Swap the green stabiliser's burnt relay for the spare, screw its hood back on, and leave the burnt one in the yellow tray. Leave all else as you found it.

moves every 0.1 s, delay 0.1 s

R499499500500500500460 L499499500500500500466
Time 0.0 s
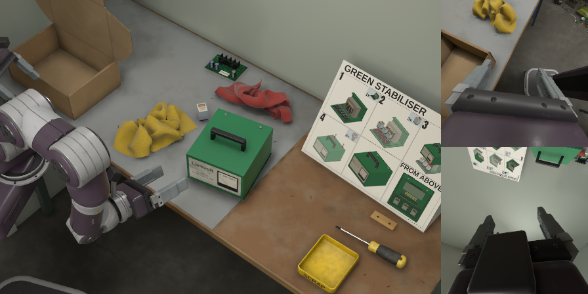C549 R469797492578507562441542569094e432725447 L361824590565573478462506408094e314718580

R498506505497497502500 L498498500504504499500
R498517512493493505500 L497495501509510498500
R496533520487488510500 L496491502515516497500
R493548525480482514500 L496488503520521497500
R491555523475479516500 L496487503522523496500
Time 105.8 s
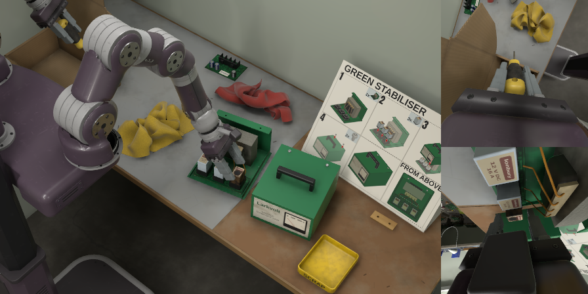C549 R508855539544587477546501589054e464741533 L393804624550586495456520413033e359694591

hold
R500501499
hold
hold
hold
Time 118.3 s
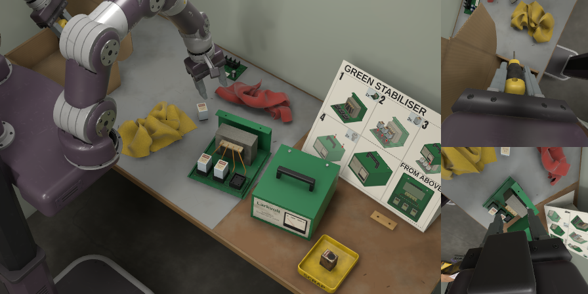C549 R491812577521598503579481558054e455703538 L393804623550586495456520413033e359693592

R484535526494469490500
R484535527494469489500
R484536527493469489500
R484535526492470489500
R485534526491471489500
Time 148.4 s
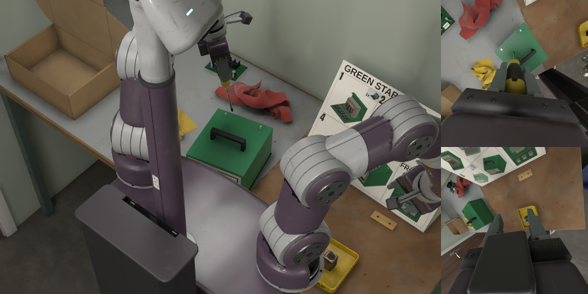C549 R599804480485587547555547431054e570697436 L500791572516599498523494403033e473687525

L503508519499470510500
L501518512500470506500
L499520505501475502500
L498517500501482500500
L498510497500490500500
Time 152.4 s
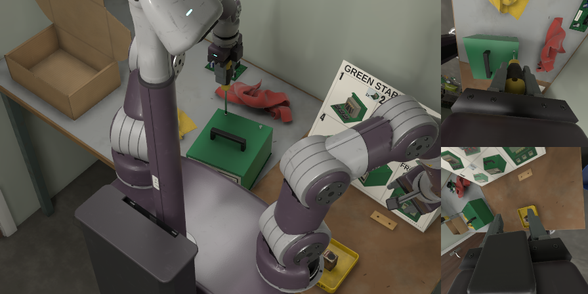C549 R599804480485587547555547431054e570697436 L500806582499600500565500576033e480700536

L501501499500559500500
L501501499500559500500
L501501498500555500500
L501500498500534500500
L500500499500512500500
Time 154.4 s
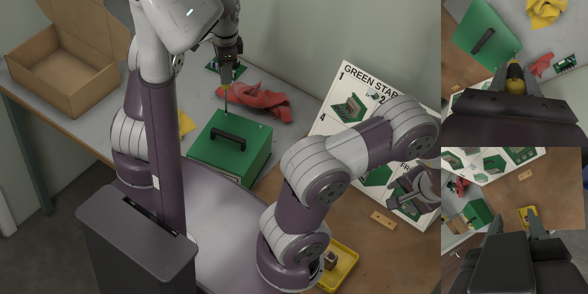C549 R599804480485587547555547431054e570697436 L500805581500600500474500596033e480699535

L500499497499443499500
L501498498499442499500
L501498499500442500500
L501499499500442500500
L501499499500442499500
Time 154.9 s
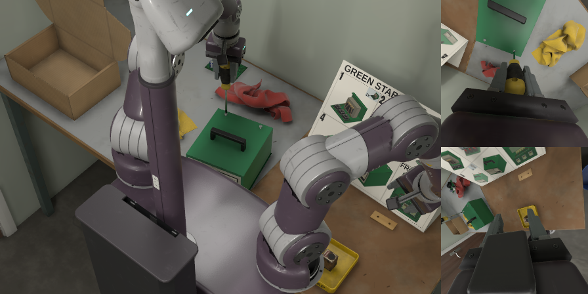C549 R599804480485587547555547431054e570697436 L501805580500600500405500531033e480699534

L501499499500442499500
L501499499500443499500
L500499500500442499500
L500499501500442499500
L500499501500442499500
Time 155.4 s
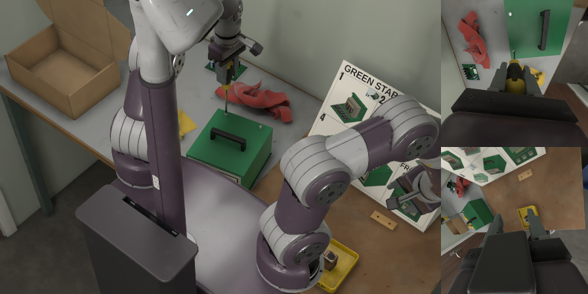C549 R599804480485587547555547431054e570697436 L501805580500600500430500428033e481699535

L500499500500446499500
L500499500500467500500
L499499499500489500500
L499499499
hold
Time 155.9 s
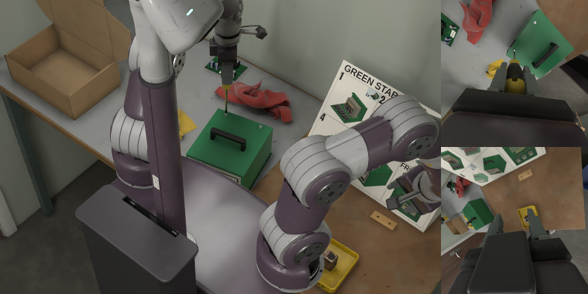C549 R599804480485587547555547431054e570697436 L502805581500600500497500400033e481700535

L499499499500500500500
L499502500
L499505500500504500500
L500504499501524500500
L499502497501546500500
L499501497500557500500
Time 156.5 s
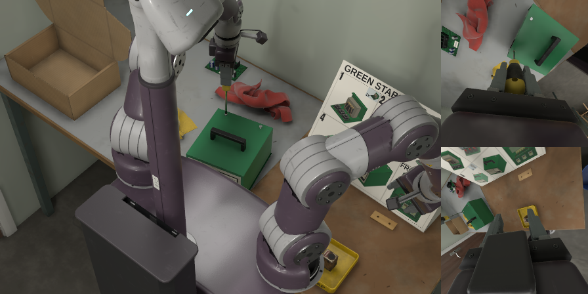C549 R599804479485587547555547431054e570697436 L502806581500600500472500404033e481700535

L499501498500559501500
L498501498500558501500
L498501498500558500500
L498501499500559500500
L498501499500559500500
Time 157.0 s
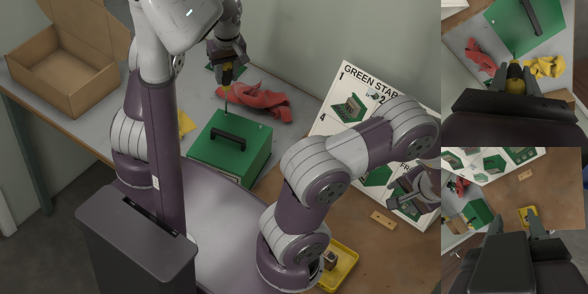C549 R599804480485587547555547431054e570697436 L501806580500600500401500483033e481700535

L498501499500558500500
L498501499500559500500
L498501500500559500500
L499501500500558501500
L499501500501559501500
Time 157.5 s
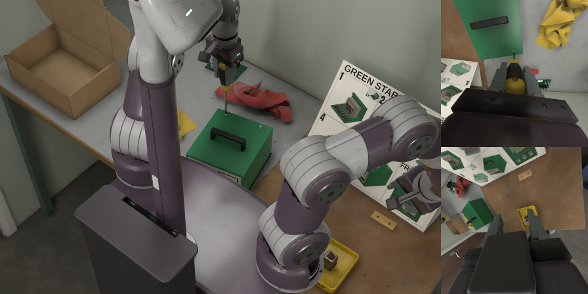C549 R599804480485587547555547431054e570697436 L500806581500600500441500581033e480700535

L499501500501559500500
L499501500500559500500
L500501500500559501500
L501501500500558501500
L501501500500558500500
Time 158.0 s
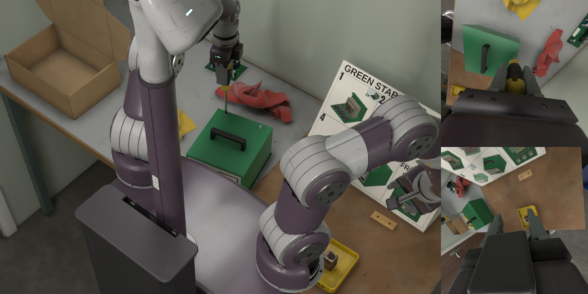C549 R599804480485587547555547431054e570697436 L500807582500600500547500588033e480700536

L501501499500559500500
L501501499500559500500
L501501499500558500500
L501501498500555500500
L500498498500533500500
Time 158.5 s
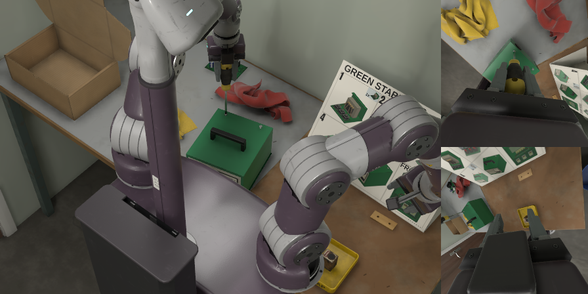C549 R599804479485587547555547431054e570697436 L501807582500600500600500498033e480701536

L499495498500505500500
L499494499500475499500
L498497499500453499500
L497499498499445500500
L498499498499443500500
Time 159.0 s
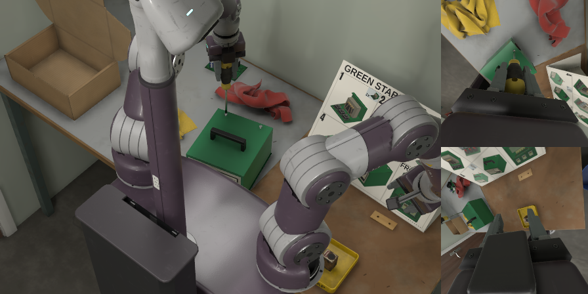C549 R599804480485587547555547431054e570697436 L501805582500600500596500528033e480700535

L498499499500442499500
L498499498500442499500
L499498497500443500500
L499498497499442500500
L499499497499442499500
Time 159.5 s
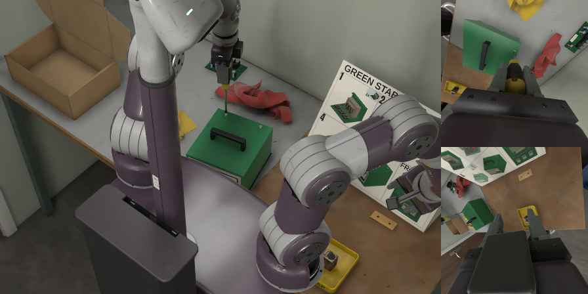C549 R599804480485587547555547431054e570697436 L500805581500600500529500596033e480700535

L499499498500443499500
L500499498500443499500
L501499497499442499500
L501499497499442499500
L501499498500442500500
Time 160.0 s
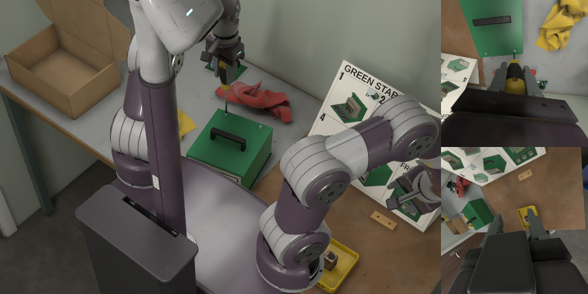C549 R599804480485587547555547431054e570697436 L500805580500600500427500569033e480699535

L501499499500442500500
L501499499500442499500
L501499500500442499500
L501499500500442499500
L501499500500442499500
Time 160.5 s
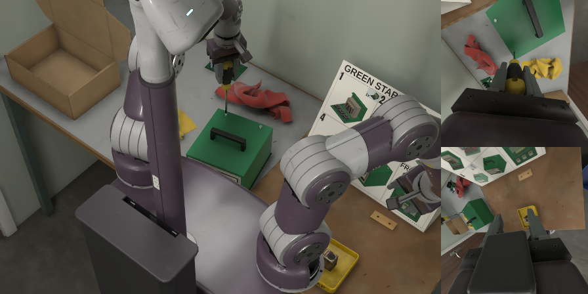C549 R599804480485587547555547431054e570697436 L501805580500600500411499455033e480700535

L500499501500442499500
L500499501500442499500
L500499501500446499500
L499498500500467500500
L499498499501489500500
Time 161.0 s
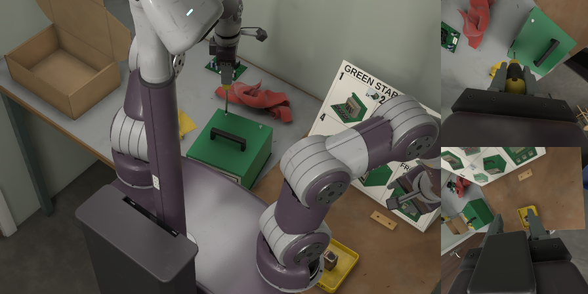C549 R599804480485587547555547431054e570697436 L502805581500600500493500400033e481700535

hold
L499499499500500500500
hold
hold
L500503499
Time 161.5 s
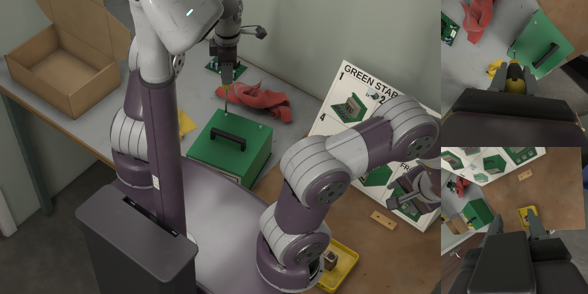C549 R599804480485587547555547431054e570697436 L502805581500600500497500400033e481700535

L499506499500504500500
L499504498500524500500
L499501497500546500500
L499501497500557501500
L499502498500559501500
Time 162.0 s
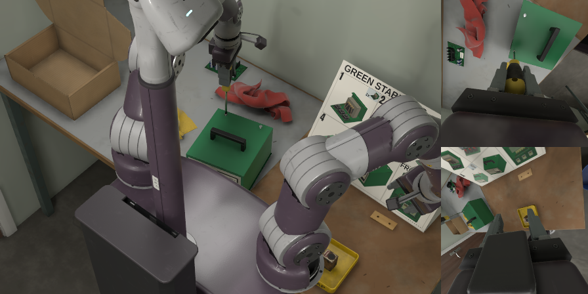C549 R599804479485587547555547431054e570697436 L502807581500600500452500412033e481700535

L498502498500559500500
L498502498500559500500
L498502499500558500500
L498502499500558501500
L498502499500559501500
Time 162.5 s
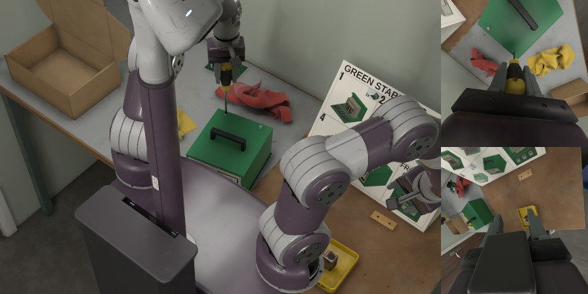C549 R599804479485587547555547431054e570697436 L501807580500600500400500504033e480700535

L498502500500560500500
L498502500500558500500
L498502500500559500500
L499502500500559500500
L499502500500559501500
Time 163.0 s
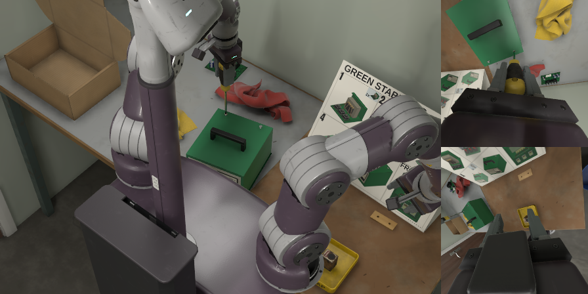C549 R599804479485587547555547431054e570697436 L500807581500600500461500592033e480700535

L500502500500558501500
L500502500500559501500
L500502500500559500500
L500502500500559500500
L501502500500559500500
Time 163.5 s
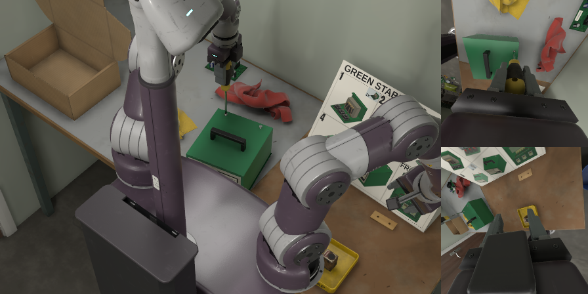C549 R599804479485587547555547431054e570697436 L500807582500600500565500576033e480701536

L501502499500560501500
L502502499500559501500
L501501498500554500500
L500498498500533500500
L499495498500506499500
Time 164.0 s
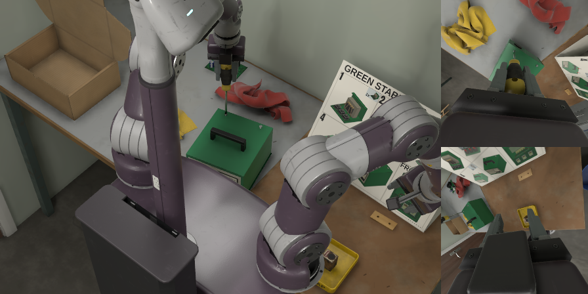C549 R599804480485587547555547431054e570697436 L501807582499600500599501483033e481701536

L498495499500475499500
L498497499500453499500
L498499498499445500500
L497499498499443500500
L498499498500442499500
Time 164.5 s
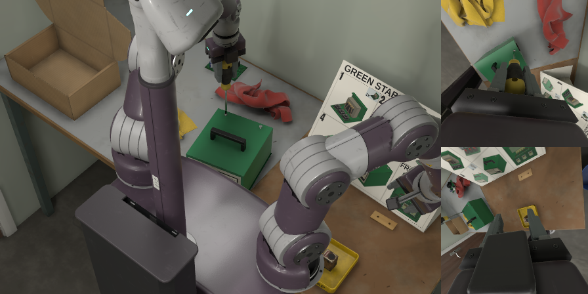C549 R599804479485587547555547431054e570697436 L500806582500600500587500548033e480700535

L498499498500443499500
L498498498500443500500
L499498497499442500500
L500499497499442499500
L500499497500442499500
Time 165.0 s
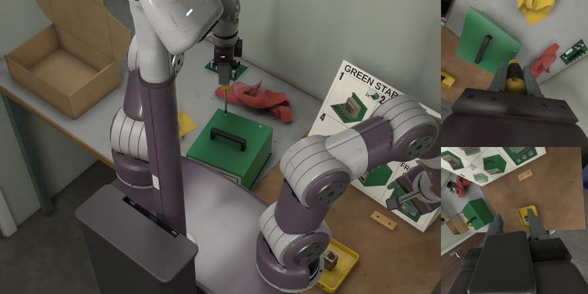C549 R599804480485587547555547431054e570697436 L500806581500600500495500600033e480700535

L500499498500443500500
L500499498500443499500
L500499498500442499500
L501499498499442499500
L501499498499442499500
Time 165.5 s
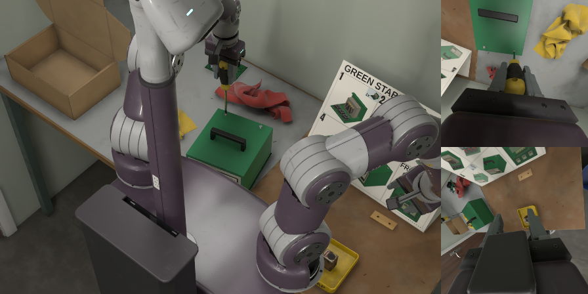C549 R599804480485587547555547431054e570697436 L500806580500600500409500541033e480699534

L501499499500442499500
L501499500500442499500
L501499500500443499500
L501499500500442499500
L501499500500442499500
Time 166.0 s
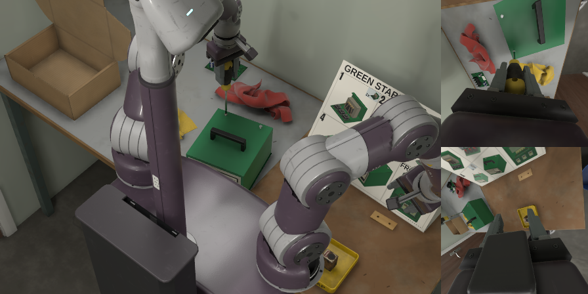C549 R599804480485587547555547431054e570697436 L501806580500600500423500437033e480700535

L500499501500442499500
L500498501500446500500
L499498500500467500500
L499499500500489500500
L499499499500498500500
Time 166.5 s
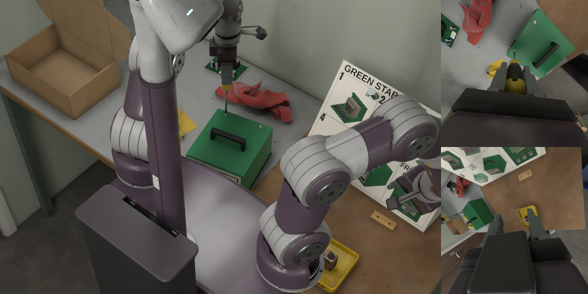C549 R599804480485587547555547431054e570697436 L502806581500600500495500400033e481700535

hold
hold
L500503499
L500506500500504500500
L500504499500524500500
L499502497500547500500
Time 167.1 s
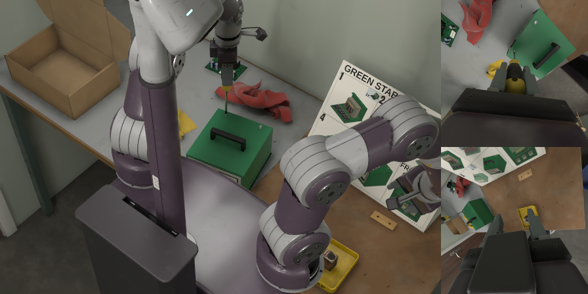C549 R599804479485587547555547431054e570697436 L502807581500600500495500400033e481701535

L499502497500557500500
L499502497500558500500
L498502498500559500500
L498502498500559500500
L498502498500559500500
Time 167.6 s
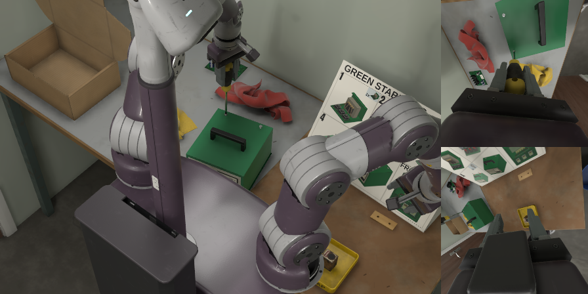C549 R599804479485587547555547431054e570697436 L501807580500600500413500451033e481700535

L498502499500559500500
L498502499500558500500
L498502499500558501500
L498502500500559501500
L498502500500560500500
